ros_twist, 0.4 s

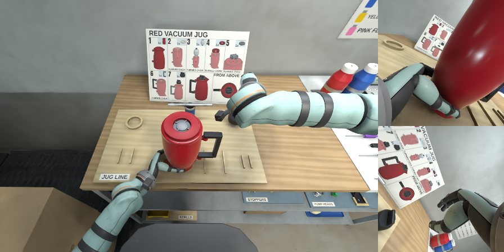R 507 -187 1071, 40 -43 -81, 89 -1 45, 36, tips 12 15 104, 17 64 105, 3 64 105. L 382 36 890, 29 -93 -24, -95 -30 0, 80, tips 12 10 103, 18 -85 106, 3 -79 107. Base. Head 0 48. Camera 107 0 1419, 61 0 -79, 0 -100 0

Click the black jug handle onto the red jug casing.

right_twist: {linear: {x: 0.053, y: -0.005, z: -0.041}, angular: {x: 0.44, y: 0.18, z: -0.55}}
right_gripper: {position: 0.036}
right_thumb: {thumb_x: 0.000, thumb_y: 0.000, thumb_z: 0.000}
right_index: {index_x: 0.000, index_y: 0.000, index_z: 0.000}
right_middle: {middle_x: 0.000, middle_y: 0.000, middle_z: 0.000}
left_twist: {linear: {x: 0.000, y: 0.000, z: 0.000}, angular: {x: 0.00, y: 0.00, z: 0.00}}
left_gripper: {position: 0.065}
left_thumb: {thumb_x: 0.000, thumb_y: 0.000, thumb_z: 0.000}
left_index: {index_x: 0.000, index_y: 0.000, index_z: 0.000}
left_middle: {middle_x: 0.000, middle_y: 0.000, middle_z: 0.000}
cmd_vel: {linear: {x: 0.000, y: 0.000}, angular: {z: 0.000}}
head: {pan: 0.00, tilt: 0.00}
